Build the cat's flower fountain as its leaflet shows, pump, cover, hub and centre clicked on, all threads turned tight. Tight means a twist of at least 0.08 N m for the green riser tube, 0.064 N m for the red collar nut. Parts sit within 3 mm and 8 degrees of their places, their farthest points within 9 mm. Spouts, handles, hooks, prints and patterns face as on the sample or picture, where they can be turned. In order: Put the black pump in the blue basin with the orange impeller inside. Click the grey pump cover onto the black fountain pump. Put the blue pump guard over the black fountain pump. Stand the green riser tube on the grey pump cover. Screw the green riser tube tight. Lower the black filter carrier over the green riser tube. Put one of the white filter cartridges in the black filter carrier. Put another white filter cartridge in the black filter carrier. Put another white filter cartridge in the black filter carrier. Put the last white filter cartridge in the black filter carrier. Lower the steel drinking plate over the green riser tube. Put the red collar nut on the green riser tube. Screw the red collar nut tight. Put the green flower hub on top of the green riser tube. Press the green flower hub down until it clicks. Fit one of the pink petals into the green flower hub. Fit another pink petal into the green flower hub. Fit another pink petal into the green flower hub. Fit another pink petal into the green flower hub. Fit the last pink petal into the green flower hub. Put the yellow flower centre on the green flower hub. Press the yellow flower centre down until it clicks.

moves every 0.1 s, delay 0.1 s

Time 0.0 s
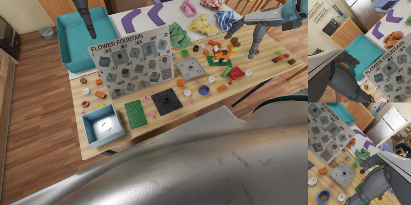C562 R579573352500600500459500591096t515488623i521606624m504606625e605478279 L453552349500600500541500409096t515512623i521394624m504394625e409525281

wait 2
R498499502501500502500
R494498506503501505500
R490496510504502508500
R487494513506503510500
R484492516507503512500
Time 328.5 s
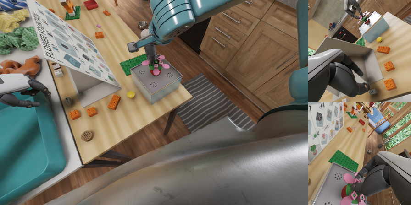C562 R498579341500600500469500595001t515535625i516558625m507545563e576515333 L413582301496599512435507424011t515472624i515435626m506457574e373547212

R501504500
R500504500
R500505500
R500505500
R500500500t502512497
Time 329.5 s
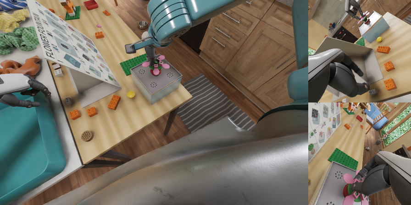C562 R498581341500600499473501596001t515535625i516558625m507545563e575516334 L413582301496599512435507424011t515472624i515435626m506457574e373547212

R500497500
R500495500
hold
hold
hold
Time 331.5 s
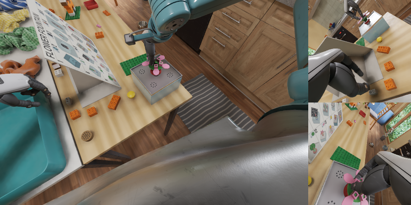C562 R499580341500599490474510596001t515536625i516559625m507545563e577516333 L413582301496599512435507424011t515472624i515435626m506457574e373547212

R501503500
R500505500
R500500500
Rt500509497i502489496
hold
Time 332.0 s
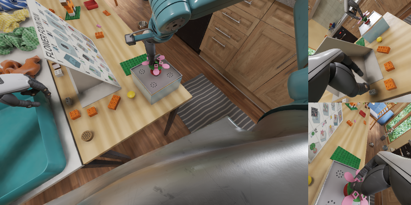C562 R499580341500599490474510596000t517537624i516559626m507545563e577516333 L413582300496599512435507424011t515472624i515435626m506457574e373547212

hold
hold
hold
R500497500
R500495500
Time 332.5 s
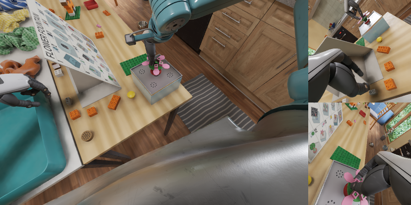C562 R499580341500599490474510596001t517536624i516559625m507545563e577516333 L413582300496599512435507424011t515472624i515435626m506457574e373547212

R500495500
hold
Rt499510497i502489497
hold
hold
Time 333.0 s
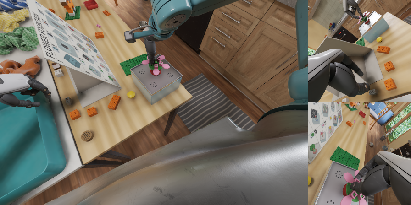C562 R499579341500599490474510596001t516536624i516559626m507545563e577516333 L413582300496599512435507424011t515472624i515435626m506457574e373547212

R500501500501497499500
R500503499503493498500
R499504499503493498500
R498503500
R499502500501499500500
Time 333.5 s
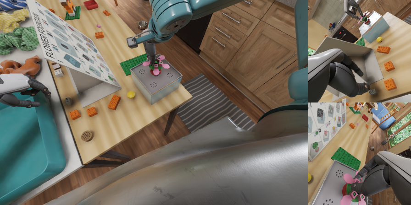C562 R498580341503600493467507594001t515536624i517559626m507545563e577516333 L413582301496599512435507424011t515472624i515435626m506457574e373547212

R502502499
hold
R501501502
R499501502
R499501499
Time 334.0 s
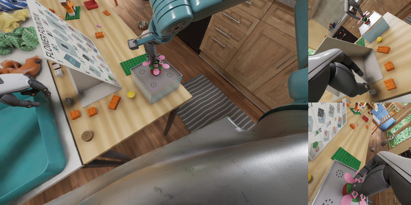C562 R499581341503600494467507594001t515536624i517558626m507545563e577517333 L413582301496599512435507424011t515472624i515435626m506457574e373547212

R500501499
R502502501
Rt502511497i501489496
R500502501
R499502500
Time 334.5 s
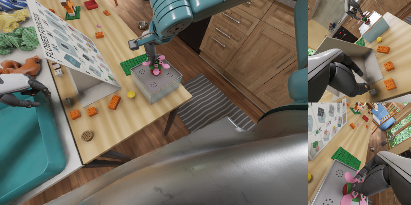C562 R499581341503600494467507594001t516535625i516558625m507545563e577517333 L413582301496599512435507424011t515472624i515435626m506457574e373547212

R500503500
R500504500
R500504500
R500503501
hold
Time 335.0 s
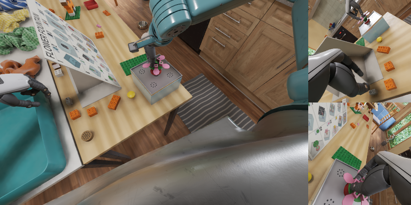C562 R499583341503600494467507594001t516535625i516558625m507545563e577518334 L413582301496599512435507424011t515472624i515435626m506457574e373547212

hold
L500489500
L500477500
L500465500
L500457501
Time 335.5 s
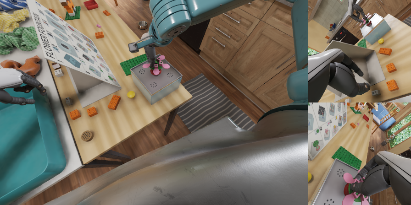C562 R499583341503600494467507594001t516534625i516557625m507545563e577518334 L413573300496599512435507424011t515472624i515435626m506457574e373545214

L500453501
L500454500
L501462500
L500471500
L500484500
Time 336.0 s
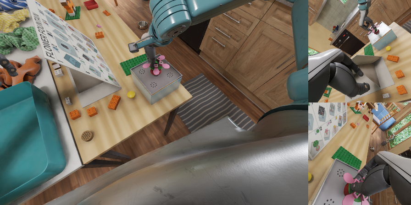C562 R499583341503600494467507594001t516534625i516557625m507545563e577518334 L413552300496599512435507424011t515472624i515435626m506457574e373539221

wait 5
Rt500512496 L500501501
hold
hold
hold
Lt500501500i500498500m500500501
Lt500510502i500488502m499499512
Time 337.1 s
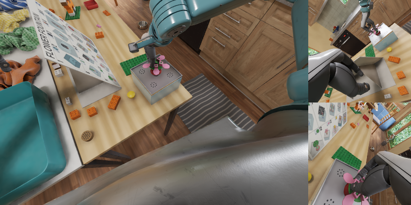C562 R499583341503600494467507594002t516534625i516557625m507545563e577518334 L413551301496599512435507424011t515472624i515435626m506457574e373539221

Lt500524502i501475502m498487534
Lt500534499i504467499m499456547
Lt500531497i506474497m499442538
Li507483497m502455518
Li505492498m502474502
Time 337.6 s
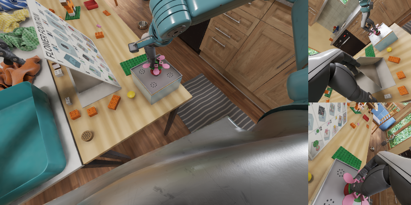C562 R499583341503600494467507594002t516534625i516557625m507545563e577518334 L413551301496599512435507424093t515509624i521398625m505405626e373539221

Lt500503499m502489499
hold
Lm500497500
hold
Rt499512496
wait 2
R500501500t499508498i501493498 L510493504499497500500t500492501i500507501m500504500
